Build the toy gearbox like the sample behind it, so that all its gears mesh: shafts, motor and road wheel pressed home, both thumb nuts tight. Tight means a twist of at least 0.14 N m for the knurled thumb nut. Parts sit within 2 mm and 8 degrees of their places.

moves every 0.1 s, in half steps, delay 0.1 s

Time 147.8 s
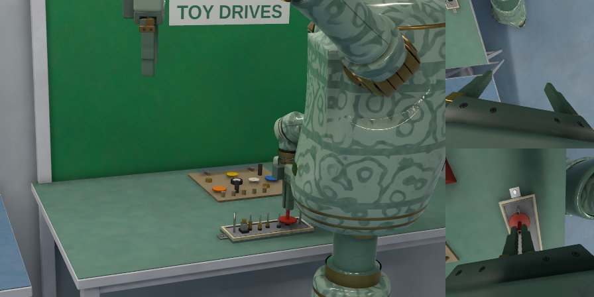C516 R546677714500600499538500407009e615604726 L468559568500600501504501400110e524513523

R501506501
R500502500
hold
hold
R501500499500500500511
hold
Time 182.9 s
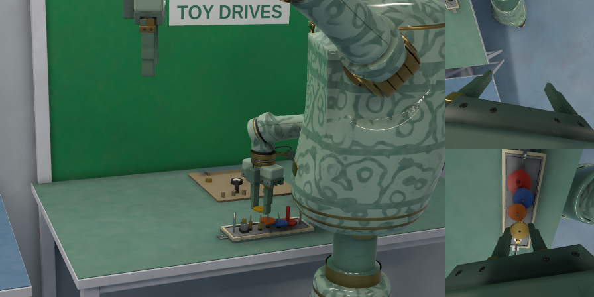C516 R527675703499600500565500424036e593613735 L468559568500600501504501400110e524513523

R500510500
R500510500
R500510500
R500510500
R500510500
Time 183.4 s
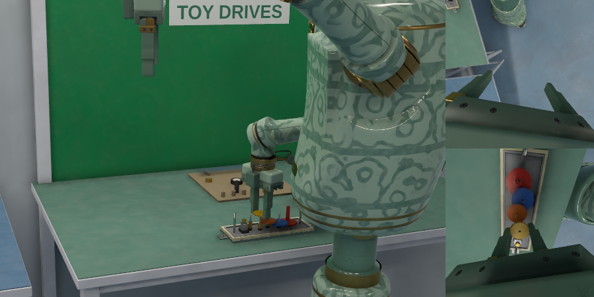C516 R527678703499600500565500424036e592614735 L468559568500600501504501400110e524513523

R500510500
R501510501
R501510501
R501510499
R500510500
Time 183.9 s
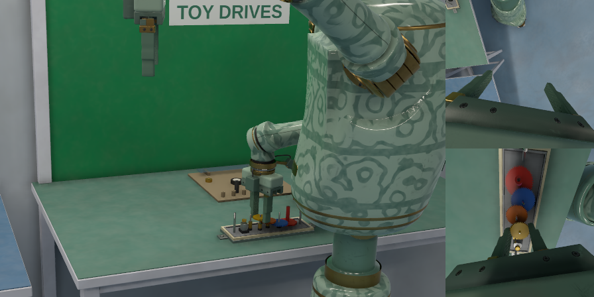C516 R527681703499600500564500424036e592614734 L468559568500600501504501400110e524513523

R500508500
hold
hold
hold
R500500500500500500511
hold
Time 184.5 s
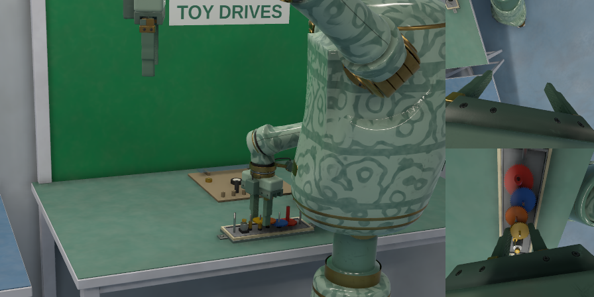C516 R527683703499600500565500424036e592614734 L468559568500600501504501400110e524513523

hold
hold
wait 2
R500490500
R501480504
R501464518
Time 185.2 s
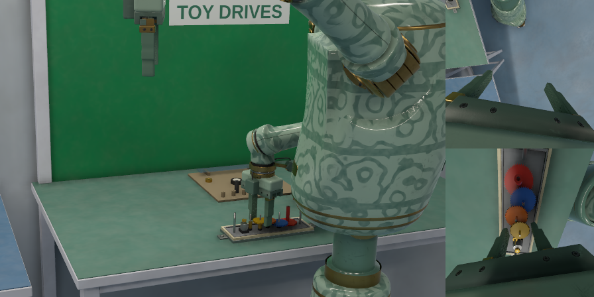C516 R527681703499600500565500424047e592614735 L468559568500600501504501400110e524513523

R501452540
R503458568499508499500e514460542
R503472595499516499500e518454540
R502484606500520500500e520454536
R502492609500520500500e519458529
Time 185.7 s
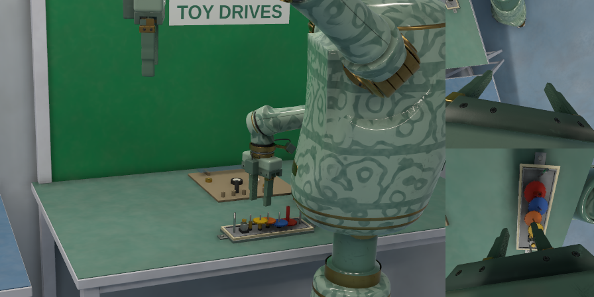C516 R527672721500600499558500419047e596603745 L468559568500600501504501400110e524513523

R502496609500520500500e513466520
R502498609501520499500e509474516
R502500609501520499500e502482514
R504504611500522500500
R502504609501522501500
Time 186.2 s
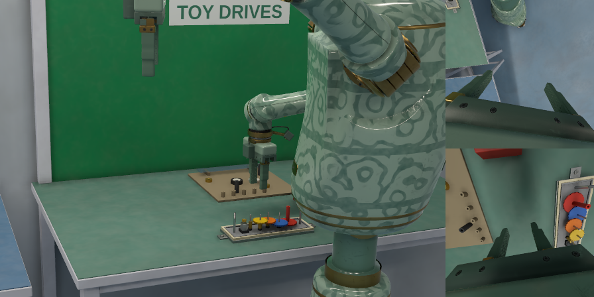C516 R527671750500600499542499409047e597597750 L468559568500600501504501400110e524513523

R502506609503520500500
R502508609501520499500e475500512
R502510609501520499500e470504511
R502512606503520500500e461506514
R502514606503520500500
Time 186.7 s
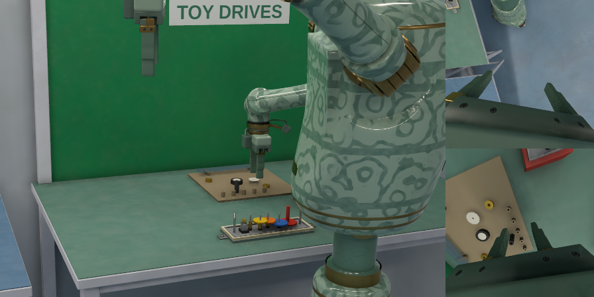C516 R527674780500600499524499403047e590596753 L468559568500600501504501400110e524513523

R503516603500520500500
R503522595500518500500
R501524569503512500500
R501522543
R501518518
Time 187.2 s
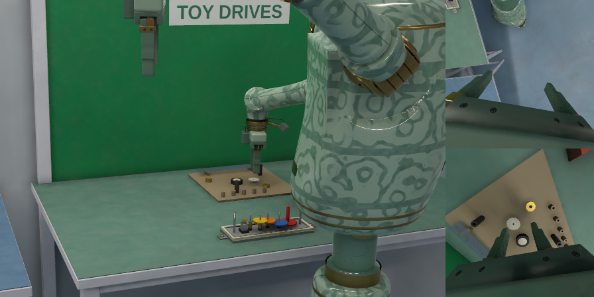C516 R528679803499600498509498400047e575598756 L468559568500600501504501400110e524513523

R500512506
hold
hold
hold
hold
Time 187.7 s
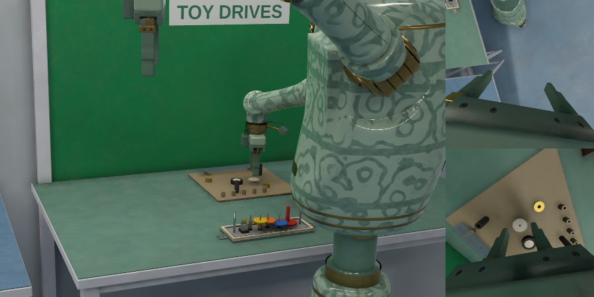C516 R528681805499600499509499400047e573598756 L468559568500600501504501400110e524513523

hold
R500508500
R499518499
R499524499
R500526500
R500518500
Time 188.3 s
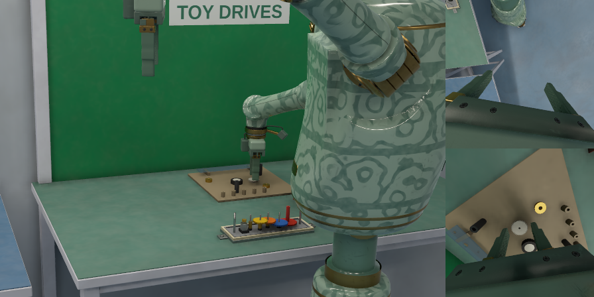C516 R527686805499600499509499400047e570601755 L468559568500600501504501400110e524513523

R500510500
hold
hold
R500500500500500500460
R500500500500500500460
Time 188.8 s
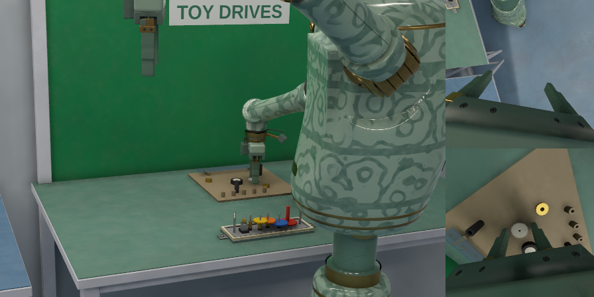C516 R527688805499600499509499400045e569601754 L468559568500600501504501400110e524513523

R500500500500500500460
R501498499500500500490
R501498499500500500490
R501500501500500500490
hold
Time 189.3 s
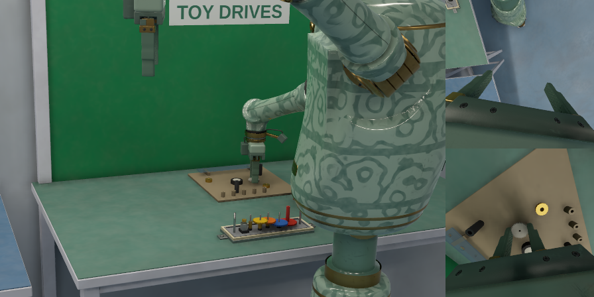C516 R527688805499600499509499400031e569601754 L468559568500600501504501400110e524513523

R500498500
hold
hold
hold
R500488497
R500476492
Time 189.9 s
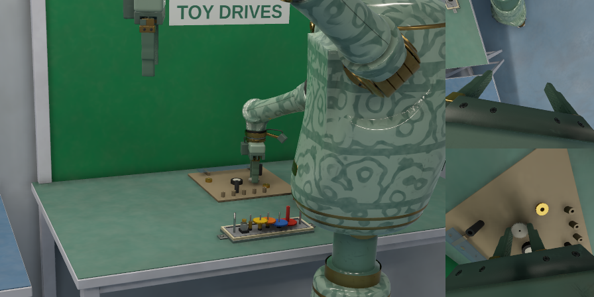C516 R527687805499600499509499400031e570601755 L468559568500600501504501400110e524513523

R499464469
R494458440
R495460415
R493468401
R492476393e549498485
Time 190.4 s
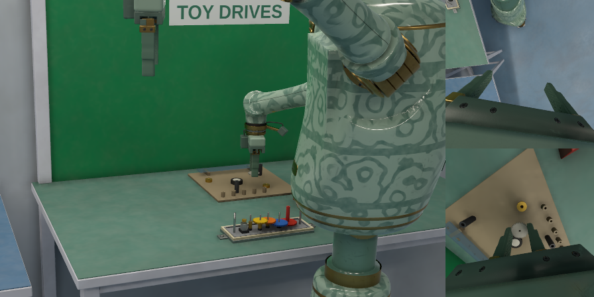C516 R526677791499600500509500400031e586597754 L468559568500600501504501400110e524513523

R492480393e539502483
R492482393e530502486
R492484393
R492488393
R491490392
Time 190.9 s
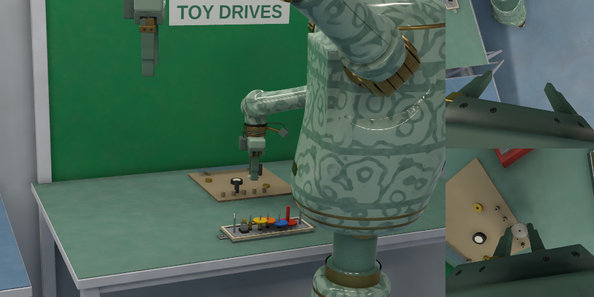C516 R525672762500600500509500400031e594597751 L468559568500600501504501400110e524513523

R492490391e503514489
R492490391e498520486
R491492392e489524485
R489494393e484528485
R490496395e480534481
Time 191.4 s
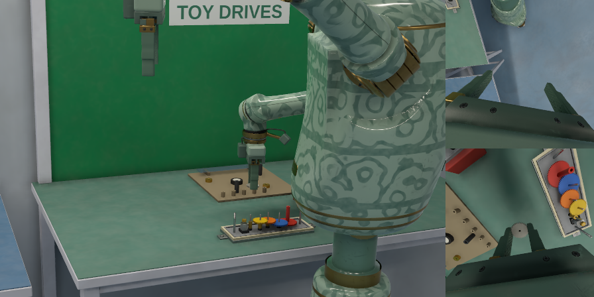C516 R523670733500600500509500400031e592602747 L468559568500600501504501400110e524513523

R492498396e476540473
R492502399e473546465
R493508406
R495514429
R498516459
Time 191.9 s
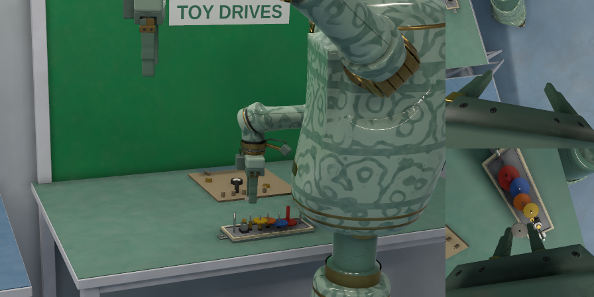C516 R521671707500600499509499400031e586614738 L468559568500600501504501400110e524513523

R499514482
R500510494
hold
hold
hold
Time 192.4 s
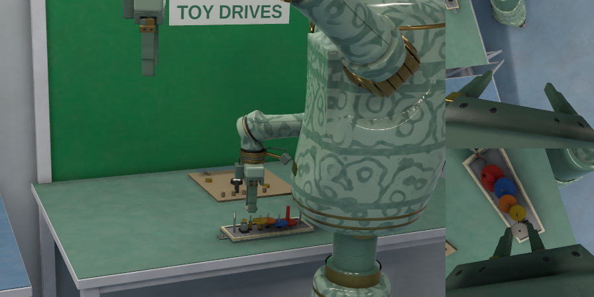C516 R521674703500600499509499400031e586615736 L468559568500600501504501400110e524513523

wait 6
R500502500
R500508500
R500510500
R500510500
R501510499
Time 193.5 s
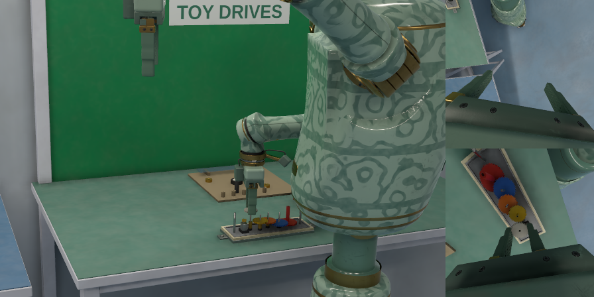C516 R521676703500600499509499400031e586616736 L468559568500600501504501400110e524513523

R503510500
R501510501
R500510500
R500510500501500501500
R500508500
